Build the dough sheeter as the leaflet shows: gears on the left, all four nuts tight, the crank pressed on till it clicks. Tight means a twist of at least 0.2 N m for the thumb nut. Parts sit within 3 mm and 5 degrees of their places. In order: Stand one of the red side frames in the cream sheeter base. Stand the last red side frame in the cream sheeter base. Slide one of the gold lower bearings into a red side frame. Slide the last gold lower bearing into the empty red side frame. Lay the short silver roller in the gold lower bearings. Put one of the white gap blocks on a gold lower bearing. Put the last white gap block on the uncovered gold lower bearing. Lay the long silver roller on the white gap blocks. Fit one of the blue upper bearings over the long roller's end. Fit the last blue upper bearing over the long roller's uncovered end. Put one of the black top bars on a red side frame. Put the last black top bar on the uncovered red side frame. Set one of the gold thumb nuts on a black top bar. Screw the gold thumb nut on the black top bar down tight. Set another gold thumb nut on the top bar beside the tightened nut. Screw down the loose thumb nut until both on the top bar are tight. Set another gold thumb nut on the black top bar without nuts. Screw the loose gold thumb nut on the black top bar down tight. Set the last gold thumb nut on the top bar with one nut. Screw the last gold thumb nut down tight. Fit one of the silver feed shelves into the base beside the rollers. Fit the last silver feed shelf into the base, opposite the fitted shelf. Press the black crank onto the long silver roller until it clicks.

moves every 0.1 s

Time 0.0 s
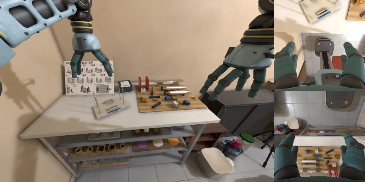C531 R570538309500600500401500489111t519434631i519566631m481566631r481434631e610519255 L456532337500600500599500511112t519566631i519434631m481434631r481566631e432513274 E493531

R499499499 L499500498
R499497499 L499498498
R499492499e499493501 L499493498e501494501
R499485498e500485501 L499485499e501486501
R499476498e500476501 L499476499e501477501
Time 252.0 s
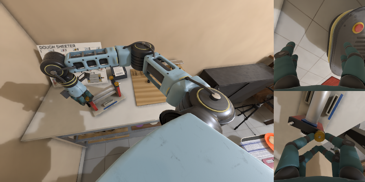C552 R432602313501600499590499456018t519483630i519518630m481503630r481493630e505551334 L440746186500600500572500570112t519566631i519434631m481434631r481566631e446616170 E456552

hold
hold
R500499500501508501500
R499499501501514501500
R500499501501514500500
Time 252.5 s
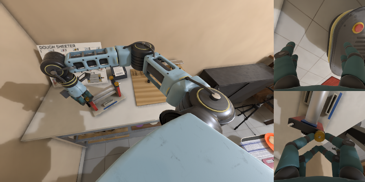C552 R432602313500600499587500451018t518483630i519518630m481503630r481493630e505551334 L440746186500600500572500570112t519566631i519434631m481434631r481566631e446616170 E456552

R500499500500509500500
hold
hold
hold
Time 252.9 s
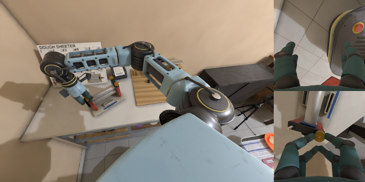C552 R431602314500600499583499445018t518483630i519518630m481503630r481493630e505551334 L440746186500600500572500570112t519566631i519434631m481434631r481566631e446616170 E456552

R500499500500510500500
R499499501500519500500
R498499502500526500500
R498499503500528500500
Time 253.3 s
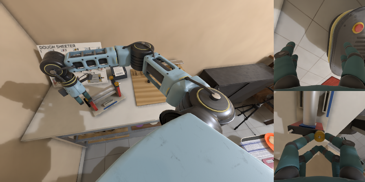C552 R431602314500600499572499431018t518483630i519518630m481503630r481493630e505551334 L440746186500600500572500570112t519566631i519434631m481434631r481566631e446616170 E456552

R499499502500521500500
Ri499465480
hold
hold
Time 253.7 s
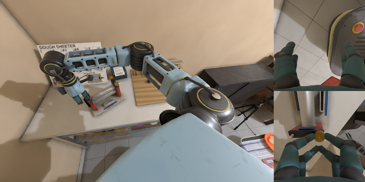C552 R430602315500600499562499421018t518483630i519518630m481503630r481493630e504552334 L440746186500600500572500570112t519566631i519434631m481434631r481566631e446616170 E456552

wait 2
Rt500511496i499481492m500482490r500517491
Rt500501500i500501500m500499500r500499500
Rt500498500i500502500m500502500r500498500
Rt500496500i500504500m500504500r500496500
R501499500500501500500t501490500i500509500m500515500r500485500
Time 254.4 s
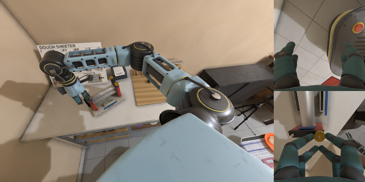C552 R430602315500600499561499421024t518480630i519521631m481506631r481490631e504551334 L440746187500600500572500570112t519566631i519434631m481434631r481566631e446616170 E456552

R502497500t501489500i500510500m500520500r500485500
R506485501500500500500t501494501i500504500r500487500
R514474503500498500500t500501501i500499500
R531474508500494500500
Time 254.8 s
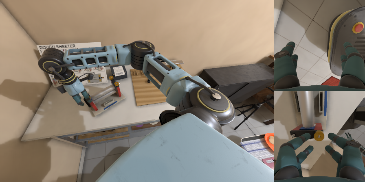C552 R431600315500600499561499421041t519471631i519528631m481523631r481476631e505550334 L440746187500600500572500570112t519566631i519434631m481434631r481566631e446616170 E456552

R548483514500490500500
R562496518500486500500
R568505520500484500500t500498500i500502500m500503500r500498500
R571510520500482499500
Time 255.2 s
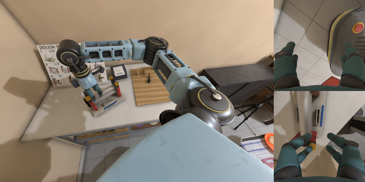C552 R447595320499600499571500429036t518474631i519526631m481526631r481474631e521550341 L440746187500600500572500570112t519566631i519434631m481434631r481566631e446616170 E456552

R571512520500481499500m500502500
R571513520500481499500
R572513520500481499500
R572513520500481499500
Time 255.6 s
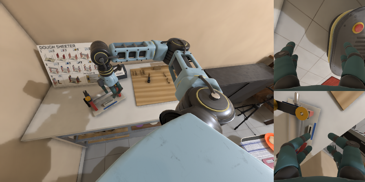C552 R466599326499600500582501443039t518472631i519528631m481528631r481473631e544552343 L440746187500600500572500570112t519566631i519434631m481434631r481566631e446616170 E456552

R572513519500481499500
R571513519500481499500
R571513519500482499500
R571513520500482499500
